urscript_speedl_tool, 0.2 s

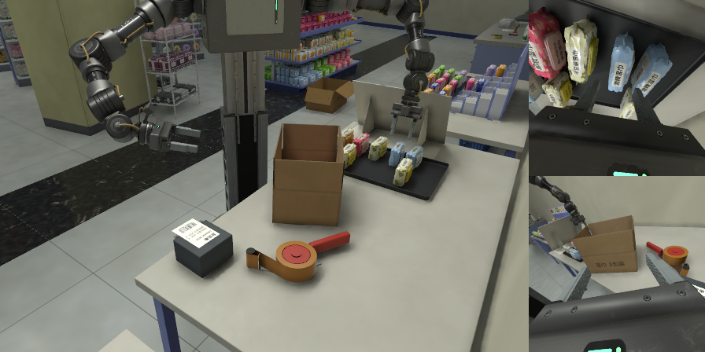R -204 447 995, 97 21 8, 8 0 -100, 99. L 549 587 1368, -18 95 -26, 83 0 -56, 58. Base. Camera 1494, 0 49 87, 100 0 0

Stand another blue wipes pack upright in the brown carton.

speedl(in_tool([0.000, 0.000, 0.000, 0.00, 0.00, 0.00]), a=5) # right
rq_move(27) # right
speedl(in_tool([0.020, -0.004, 0.061, -0.07, 0.00, -0.23]), a=5) # left
rq_move(128) # left
set_base([0.000, 0.000, 0.00])
